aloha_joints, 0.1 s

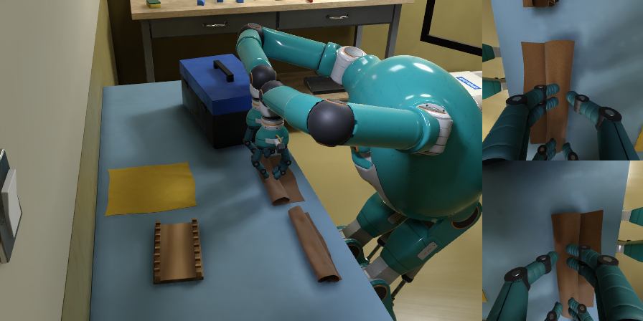R joints 126 58 -80 119 101 -85 -91, 421 -69 56, 0 0 -100, -100 1 0, 11, tips 0 -15 146, 12 13 147, -12 13 147. L joints 135 54 -90 116 -75 78 88, 423 48 55, 0 0 -100, 100 -1 0, 10, tips 0 14 145, 12 -13 146, -12 -13 146. Torso joints 336. Base. Camera 745 1181 788, -18 -84 -51, -98 21 0
[2.349, 0.951, -1.576, 2.033, -1.306, 1.353, 1.532, 0.08, 0.000, 0.014, 0.145, 0.012, -0.013, 0.146, -0.012, -0.013, 0.146, 2.192, 1.006, -1.391, 2.075, 1.771, -1.487, -1.585, 0.09, 0.000, -0.015, 0.146, 0.012, 0.013, 0.147, -0.012, 0.013, 0.147, 0.336, 0.000, 0.000, 0.000]

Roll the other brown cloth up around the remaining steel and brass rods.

[2.343, 0.948, -1.577, 2.011, -1.310, 1.356, 1.514, 0.08, 0.000, 0.015, 0.146, 0.012, -0.013, 0.146, -0.012, -0.013, 0.146, 2.188, 1.002, -1.392, 2.056, 1.766, -1.490, -1.601, 0.08, 0.000, -0.014, 0.145, 0.012, 0.013, 0.147, -0.012, 0.013, 0.147, 0.336, 0.000, 0.000, 0.000]
